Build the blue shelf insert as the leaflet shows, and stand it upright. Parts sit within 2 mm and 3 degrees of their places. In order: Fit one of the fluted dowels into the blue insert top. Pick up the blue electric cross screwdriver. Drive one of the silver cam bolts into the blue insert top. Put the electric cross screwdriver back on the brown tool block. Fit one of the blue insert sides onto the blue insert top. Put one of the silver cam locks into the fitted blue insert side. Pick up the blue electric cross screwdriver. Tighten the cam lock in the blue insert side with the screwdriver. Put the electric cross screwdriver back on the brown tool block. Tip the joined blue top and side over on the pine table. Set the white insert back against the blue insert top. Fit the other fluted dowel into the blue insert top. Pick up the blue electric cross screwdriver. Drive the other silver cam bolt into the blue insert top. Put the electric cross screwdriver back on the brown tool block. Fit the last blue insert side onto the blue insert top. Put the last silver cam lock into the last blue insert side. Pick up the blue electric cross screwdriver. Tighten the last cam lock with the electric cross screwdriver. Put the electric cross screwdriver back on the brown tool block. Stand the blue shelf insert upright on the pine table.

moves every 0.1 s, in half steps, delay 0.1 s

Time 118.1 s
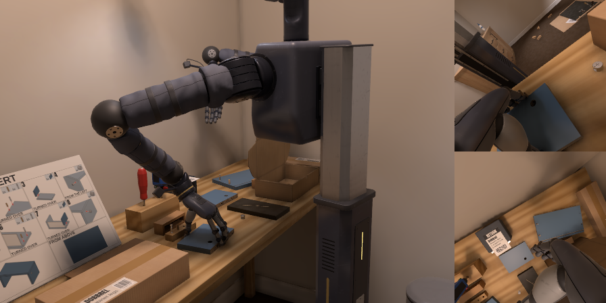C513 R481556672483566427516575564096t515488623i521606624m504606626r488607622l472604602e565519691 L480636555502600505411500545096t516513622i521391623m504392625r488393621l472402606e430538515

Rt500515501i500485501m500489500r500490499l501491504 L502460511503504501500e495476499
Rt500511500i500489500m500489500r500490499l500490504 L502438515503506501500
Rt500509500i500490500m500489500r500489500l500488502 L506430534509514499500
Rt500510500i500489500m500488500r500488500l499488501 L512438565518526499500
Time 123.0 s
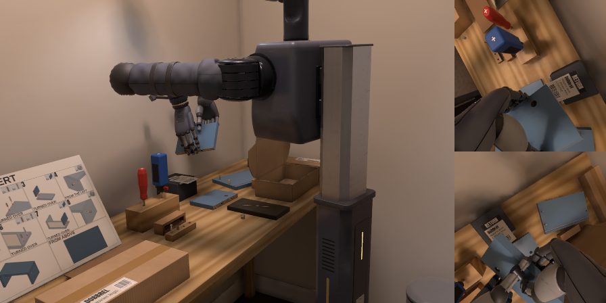C513 R477573653486572432526569567015t515531624i521563625m504559625r488556622l472559609e556525687 L469578649541568561515429568096t515513622i521392623m504392625r488393622l473402606e432517563

Rt501508498i500497500m501499499r500501500l500501500
Rt502524491i499489497m501495497
Rt504537482i499482493m501492495r500500499
Rt505537481i499481492m500489495r500497498
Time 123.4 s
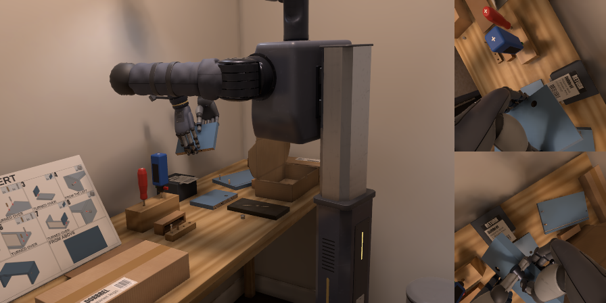C513 R477573653486572432526569567012t515533624i521561625m504559625r488556622l472558609e556525687 L469578650541568561515429568096t515513622i521392623m504393625r488393622l473402606e432517563

Rt505537481i499480492m501487494r501492497l500499500
Rt504536481m501487494r501493497
hold
hold
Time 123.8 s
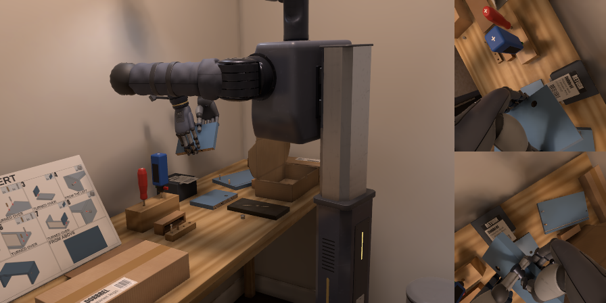C513 R477573653486572432526569567010t516535624i520561625m505558625r488555621l472558609e556525687 L469579650541568561515429569096t515513622i521392623m504393625r488393622l473402606e432517563

Lt498491502i499515504m500504500r500507502l500499500
Lt499500500i500501500m500499500r500500501l500499500
Lt500501500i500498499m500498499r500498499
L500498500t500501499i500497498m500497498r500497498l500498499
Ri501479491r500496499 Lt500502499i500496498m500496498r500496497l500496498
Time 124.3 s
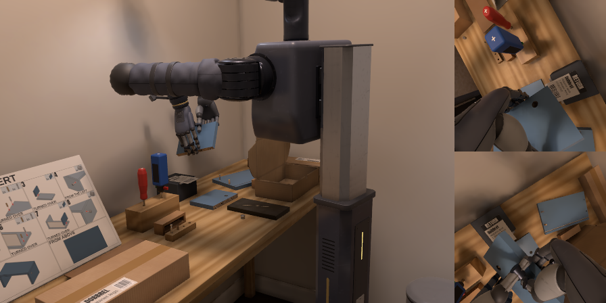C513 R477573653486572432526569568009t517536623i519562625m504558625r488554621l472558609e556525687 L469578650541568561515429569096t515515622i521390622m504391624r488391622l473402606e432517563

Lt500506497i500493495m500493495r500493495l500490494
Lt500511494i500487490m500487490r500486490l499482487
Lt497511493i500491494m500491493r500490493
Rt501536481r501495498 Lt497507495i500496497m500495497r500495496
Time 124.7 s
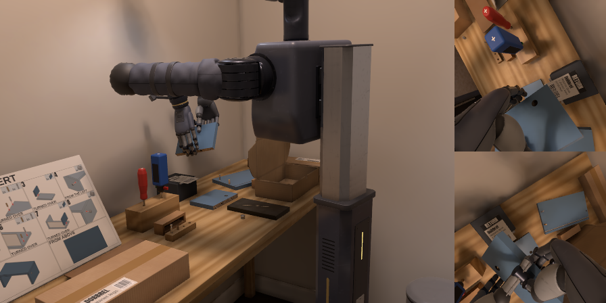C513 R477573653486572432526569567009t517535623i523561625m505558625r487555622l472558609e556525687 L469578650541568561515429568096t515523618i521380615m504381617r488380614l472388597e432517563

Lt501503498
Lt502500499
hold
L495490491
L486474476
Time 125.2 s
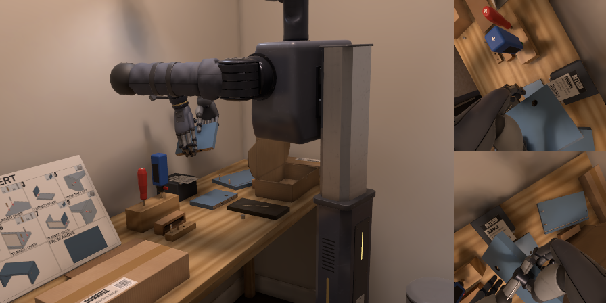C513 R477573653486572432526569567009t517535623i523561625m505558625r488555622l472558609e556525687 L469578650541568561515429569096t515526615i521379614m504378616r488379612l471382592e432517563

R501504506507504496500 L476456459499496498500
R504516519522512487500 L471446447497492499500
R509530532533518481500 L479454452493480500500
R518540543537520481500t500535482r501494497 L498476469488466500500
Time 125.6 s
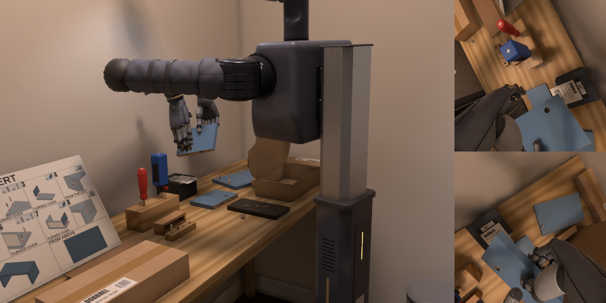C513 R477575655486577438531563571009t517535623i523561625m505558625r488555622l472558609e554524687 L464570642540568562513429570096t514527614i521379614m504378616r488379612l471382592e429513555

R532548558538520482500 L514496487486458499500e504478507
R546554571538520482500 L523508500484456500500
R555550579538520482500e513498506 L527510507484454500500
R557540582539520484500 L526510505487454501500
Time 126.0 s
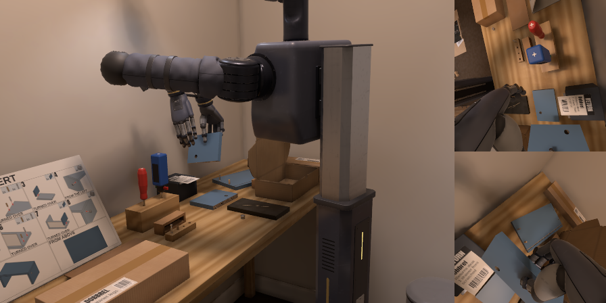C513 R484586668491593464550536579010t517535623i523561625m505558625r488555621l472558609e552523686 L465568638521574564492437577096t514527614i521379614m504378616r488378612l471382592e429508554

R555534579540518486500 L514504496490454503500
R554538573540514488500 L496492481494456506500
R543548554530510492500 L478486458496456505500
R522558526514506496500e498526497 L462488432493454500500
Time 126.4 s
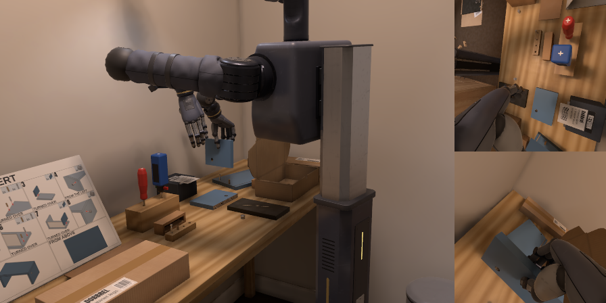C513 R496595687499600493563507578010t517535623i523561625m505558625r488555621l472558609e556524687 L467569637498579561467442575096t514527614i521379614m504378616r488378612l471382592e431506558

R505548504e493518495 L463494433493464495500
R498522497e494506497 L479498464495482496500
Re497500499 L495500491
hold
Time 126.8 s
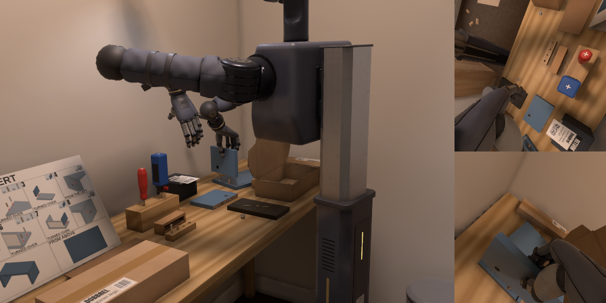C513 R499604690500600499565501576010t517535623i523561625m505558625r488555621l472558609e555528687 L460568625485582555448446566096t514527614i521379614m504378616r488378612l471382592e428505546

R502498503500500500500
R500498500
hold
R500502496503500501500t499535482i497479491r500495498
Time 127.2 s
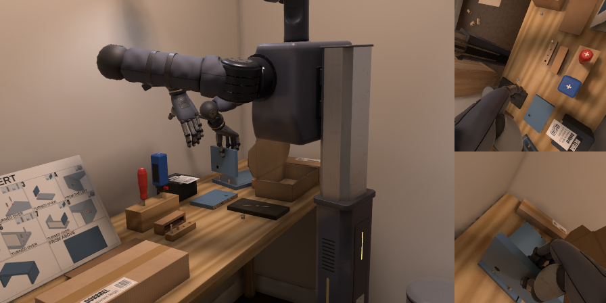C513 R499604690500600499565501576010t517535623i523561625m505558625r488555621l472558609e555528687 L460568626485582555448446566096t514527614i521379614m504378616r488378612l471382592e428505546

R502506499504500500500
R504508500
R503506498504500500500
R501508497
